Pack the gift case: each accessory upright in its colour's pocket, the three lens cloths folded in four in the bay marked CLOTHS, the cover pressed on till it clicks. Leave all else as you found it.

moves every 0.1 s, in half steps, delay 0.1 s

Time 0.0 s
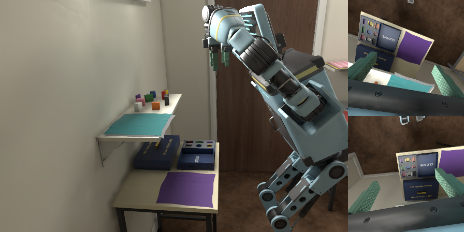C521 R560558596499600500496500400110e582535662 L535550529500600501495501400110e565531468

hold
R502494500e484508498 L502494500
R502480500e463516494 L504480500e502484502
R502464500500500502500e471496493 L504462500500500502500e506468501
R504452500e493468495 L504448500e508456503
R506440499500500502500e507450493 L506438499500500502500e515446507
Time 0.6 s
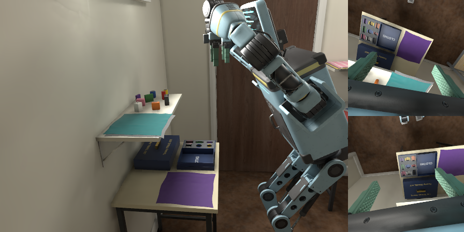C521 R560552595498600500496500400110e577535661 L536543529499600501495501400110e566528468

R504446500e512450495 L504444500500500502500e517448506
R502454500e512456497 L502456500e515454505
R500462500500500500500e512460499 L500462500e511460505
R500462500e514458497 L500460502e513458505
R500460500e516458496 L498460502e513458509
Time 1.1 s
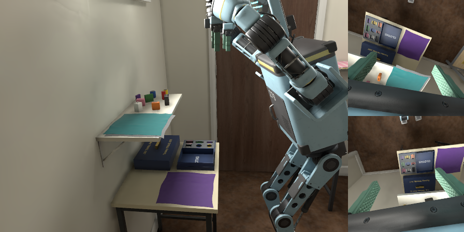C521 R562536595497600500495500400110e581520659 L537528529498600501495501400110e570511470

R496468500e518460496 L494470501e513466509
R490486501500500498500e516472498 L490490499500500498500e509476505
R488504501500500496500e504492500 L488506499500500496500
L492504501
hold
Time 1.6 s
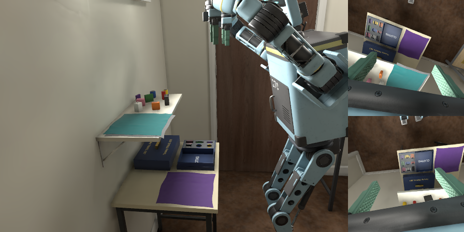C521 R560534596500600500496500400110e583515659 L535526529500600500495501400110e572507471

R502492500
hold
L504498500500500500500
B503503499
B507509497
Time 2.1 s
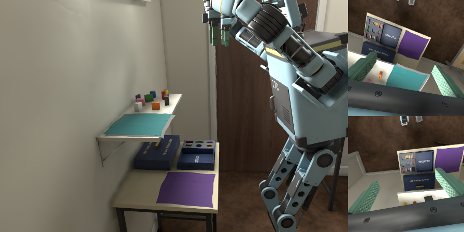C521 R560533596499600500495500400110e583515659 L535525529500600500495500400110e571507471

B512515495
B516520493
B520524491
B523528489
B525531488
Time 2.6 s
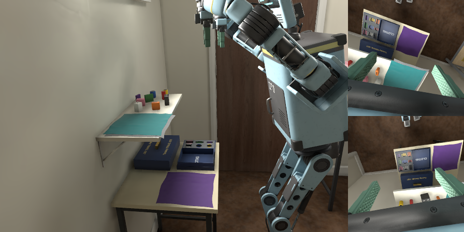C521 R551533587499600500493500400110e577515649 L525525521500600500492500400110e559507462

B527534488
B529535488
B529535487
B528534487
B527533488
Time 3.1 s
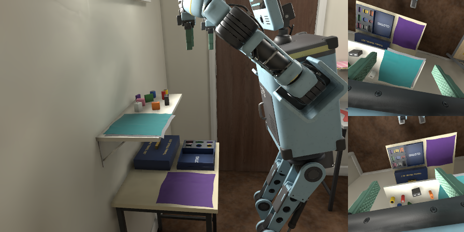C521 R536533573499600500488500401110e565515634 L506525509500600501488501401110e538507448

B525530489
B522526490
B519523492
B515519494
B510513495
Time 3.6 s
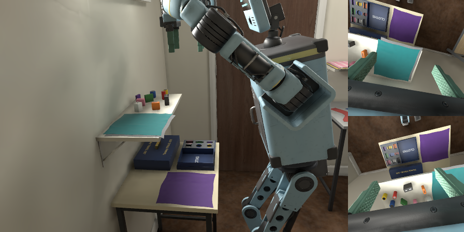C521 R524533563499600500484500401110e555515623 L492525500500600501484501401110e522507439

B506507497
hold
hold
hold
L500500500
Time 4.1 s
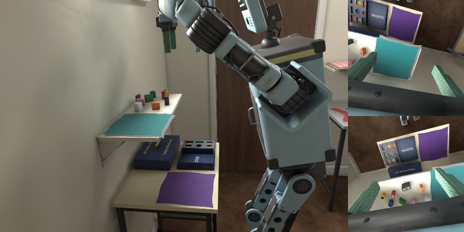C521 R523533563499600500484500401110e554515622 L491525500500600500484500401110e520506438

hold
hold
hold
hold
R498502502500502500500
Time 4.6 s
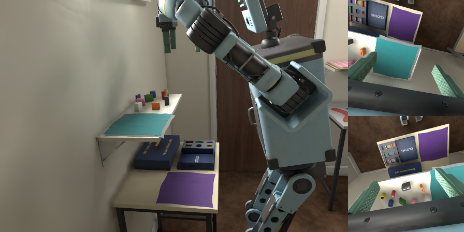C521 R523533562499600500484500401110e554515622 L491525500500600501484500401110e520506438

R496504504500506500500e508492503
R493506509500512500500e515490507
R491506511500516500496e515490507
R488512517500522498500e519490508 Le500502500
R484514522500528498500e523486508
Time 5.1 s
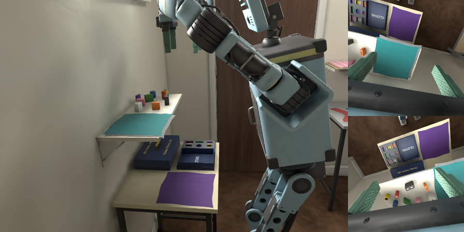C521 R521535565500600500471500404106e558512624 L491525500500600501483501401110e520506437

R482516524500532500500e515500513
R482510524500534502495e513500511
R480524526500534498500e503510512
R478514524498534500500e507506511
R480516524498534500500e505506510
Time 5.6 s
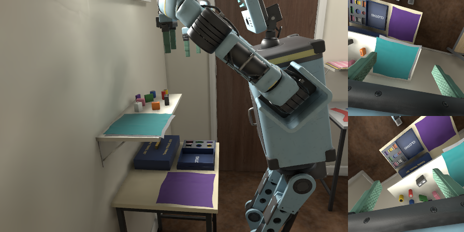C521 R516539571500600500445500416101e560513626 L491524499500600501484501401110e520506438

R480522526500532498495e503510510
R480516526500532498500
R480516524500534500500
R480514524500534500500
R480518524498534500495
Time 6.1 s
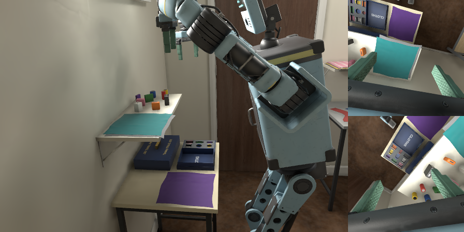C521 R510544579501600499420500441096e561515629 L491525499500600501484501401110e520506438

R480518524498534500500
R480518526500534498500
R480518524500534498500
R480516524500532500494e504500504
R480516524500532500500
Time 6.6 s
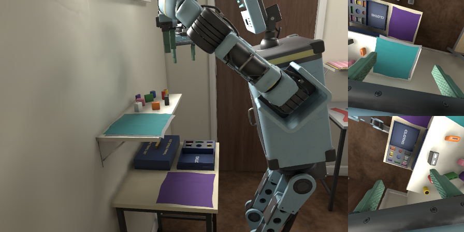C521 R505549585502600497406501467085e561518631 L491525499500600501484501401110e520506438

R480516526498534500500
R479522526498534500500
R479518526500534500495
R480516524500534500500
R480516524500534500500
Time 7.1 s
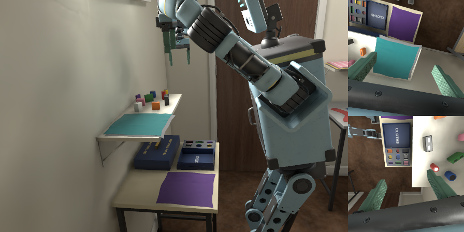C521 R499554592500600496400501502080e562520633 L491525499500600501484500401110e520506438

R480516524498532500500
R478516524498534502495
R479518526500534502500e502500502
R480518526500534500500
R480516524498534500500
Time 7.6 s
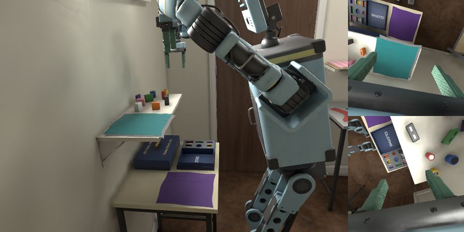C521 R493558599498600495405500531075e562521633 L491525500500600501484500401110e520506437

R480518524498534500495
R479518526500534500500
R479518526500532502500
R480516524500532502500
R480516524500534500495
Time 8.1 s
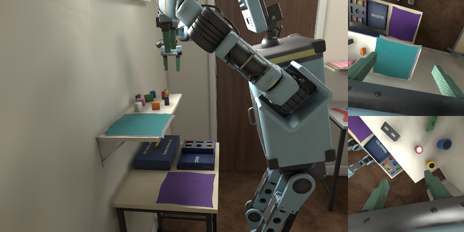C521 R487563606496600495421500562070e561523634 L491525499500600501484500401110e521506437

R480518524498534500500
R479518526498534502500
R479516526500534502500
R480518526500534500495e491500495
R480518524500532500500e493500495
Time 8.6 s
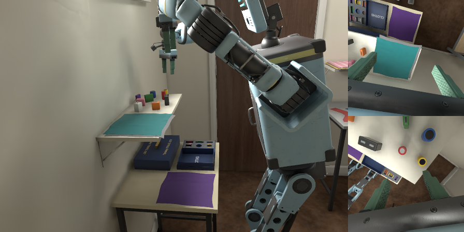C521 R482568613494600496446500584060e559525634 L491525499500600501484500401110e520506437

R478516524500532502500e494504497
R478518524500534502500
R480526526500534502495
R482542524500530502500
R484558520500526500500
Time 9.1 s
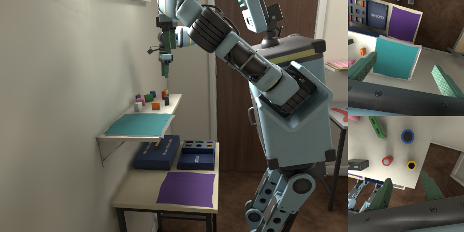C521 R476575620492600498474500597055e556527633 L491525499500600501484500401110e521506437

R491560513500516500500
R497550506500506500500
R498534502
R500522500
R500510500500500502500
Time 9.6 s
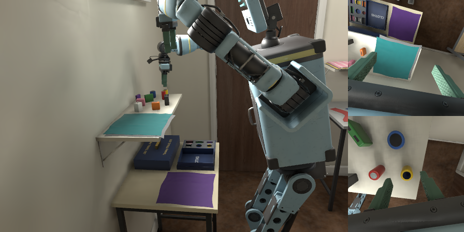C521 R475587622492600498481500598055e555532634 L491525500500600501484500401110e521506437

hold
hold
hold
R500504500
R502510500
R502520500
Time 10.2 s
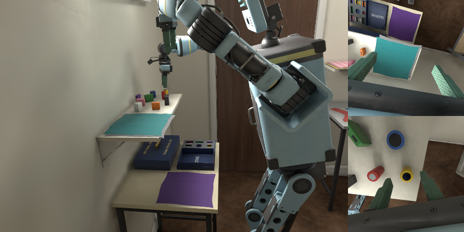C521 R475589622491600499481500598055e555533635 L491525499500600501484501401110e521506437

R502526500
R502530502
R502528502e500504502
R502522500
R500514498
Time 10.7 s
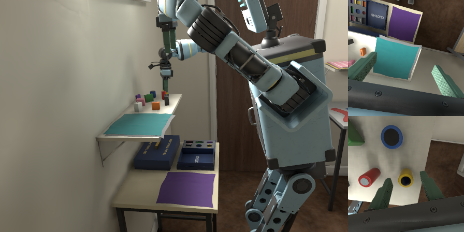C521 R475596622491600499482500598055e556535636 L491525500500600501484500401110e521506437

R500508500
hold
hold
L500500500
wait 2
R500500500500500500497
hold
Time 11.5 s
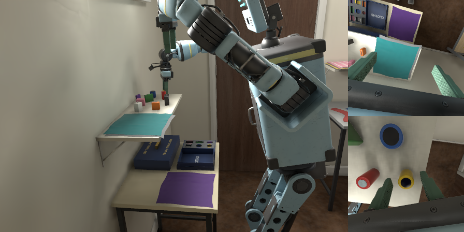C521 R475597622491600499481500598054e556535636 L491525499500600501484500401110e521506437

hold
R500500500500500500497
hold
R500500500500500500497
hold
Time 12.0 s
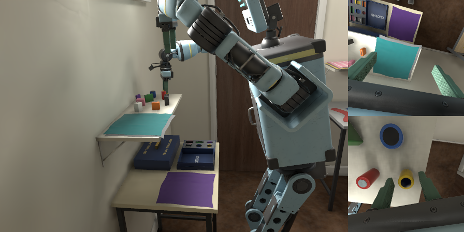C521 R475597622491600499481500598046e556535636 L491525499500600501484500401110e521506437

R500500500500500500497
hold
R500500500500500500497
hold
R500500500500500500497
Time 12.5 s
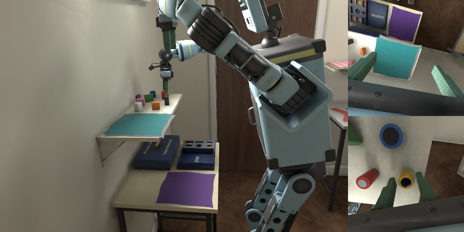C521 R475597622491600499481500598040e556535636 L491525499500600501484500401110e521506437

hold
R500500500500500500497
hold
R500500500500500500497
hold
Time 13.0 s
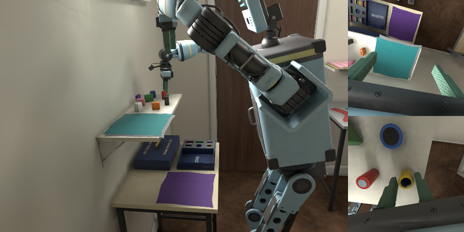C521 R475597622491600499481500598031e556535636 L491525499500600501484500401110e521506437

R500500500500500500497
hold
R500500500500500500497
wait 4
R500492500
R500482500
